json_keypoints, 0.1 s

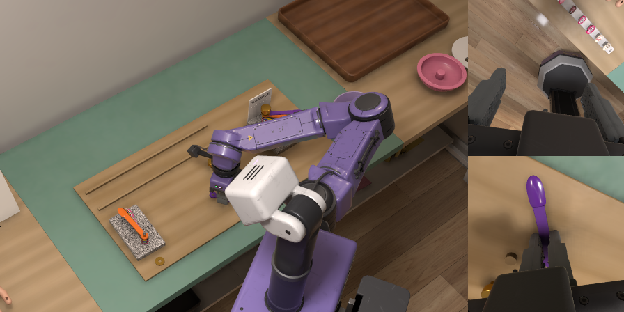R 317 -414 20, 0 0 -100, -5 100 0, 11. L 520 266 326, 0 0 -100, 0 -100 0, 94. Base. Camera -48 624 1655, 19 -57 -80, -93 -37 4
{"right": {"points": [317.3, -413.3, 140.0, 317.9, -429.1, 20.1, 316.2, -398.2, 20.0]}, "left": {"points": [520.1, 265.9, 445.6, 520.2, 208.9, 325.6, 520.1, 322.9, 325.6]}, "base": [0.0, 0.0, 0.000]}

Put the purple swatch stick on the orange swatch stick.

{"right": {"points": [318.1, -412.0, 143.9, 318.6, -422.3, 24.0, 317.3, -402.4, 23.9]}, "left": {"points": [520.2, 266.0, 445.5, 520.3, 209.0, 325.5, 520.3, 323.0, 325.5]}}
